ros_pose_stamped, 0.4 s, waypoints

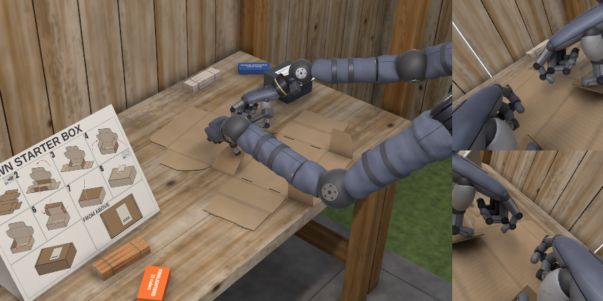R 715 62 46, 6 34 -94, 82 52 24, 30, tips 16 16 107, 16 78 108, 6 44 75, -10 40 66, -22 39 59. L 706 167 47, 12 -33 -94, -90 37 -24, 30, tips 16 -16 107, 16 -78 107, 6 -43 74, -10 -40 66, -21 -39 60. Base. Camera -267 1485 1180, 49 -65 -58, -80 -60 1
right_pose: {position: {x: 0.7147, y: 0.0624, z: 0.0463}, orientation: {x: -0.460, y: -0.871, z: -0.167, w: 0.053}}
right_gripper: {position: 0.0298}
right_thumb: {thumb_x: 0.0161, thumb_y: 0.0161, thumb_z: 0.1068}
right_index: {index_x: 0.0163, index_y: 0.0781, index_z: 0.1078}
right_middle: {middle_x: 0.0061, middle_y: 0.0436, middle_z: 0.0747}
right_ring: {ring_x: -0.0097, ring_y: 0.0402, ring_z: 0.0658}
right_little: {little_x: -0.0217, little_y: 0.0390, little_z: 0.0591}
left_pose: {position: {x: 0.7058, y: 0.1671, z: 0.0467}, orientation: {x: 0.536, y: -0.826, z: 0.172, w: 0.040}}
left_gripper: {position: 0.0296}
left_thumb: {thumb_x: 0.0161, thumb_y: -0.0160, thumb_z: 0.1069}
left_index: {index_x: 0.0160, index_y: -0.0777, index_z: 0.1072}
left_middle: {middle_x: 0.0062, middle_y: -0.0435, middle_z: 0.0742}
left_ring: {ring_x: -0.0100, ring_y: -0.0399, ring_z: 0.0663}
left_little: {little_x: -0.0209, little_y: -0.0387, little_z: 0.0595}
base: {forward: 0.0000, left: 0.0000, turn_left: 0.000}

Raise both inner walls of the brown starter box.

right_pose: {position: {x: 0.7051, y: 0.0033, z: 0.1027}, orientation: {x: -0.502, y: -0.858, z: -0.105, w: 0.023}}
right_thumb: {thumb_x: 0.0159, thumb_y: 0.0158, thumb_z: 0.1065}
right_middle: {middle_x: 0.0061, middle_y: 0.0437, middle_z: 0.0750}
right_ring: {ring_x: -0.0097, ring_y: 0.0402, ring_z: 0.0656}
right_little: {little_x: -0.0215, little_y: 0.0390, little_z: 0.0591}
left_pose: {position: {x: 0.6857, y: 0.2241, z: 0.1022}, orientation: {x: 0.576, y: -0.810, z: 0.109, w: 0.015}}
left_thumb: {thumb_x: 0.0156, thumb_y: -0.0156, thumb_z: 0.1065}
left_index: {index_x: 0.0156, index_y: -0.0777, index_z: 0.1071}
left_middle: {middle_x: 0.0065, middle_y: -0.0435, middle_z: 0.0745}
left_ring: {ring_x: -0.0101, ring_y: -0.0404, ring_z: 0.0663}
left_little: {little_x: -0.0205, little_y: -0.0387, little_z: 0.0595}
base: {forward: -0.0003, left: 0.0000, turn_left: 0.000}
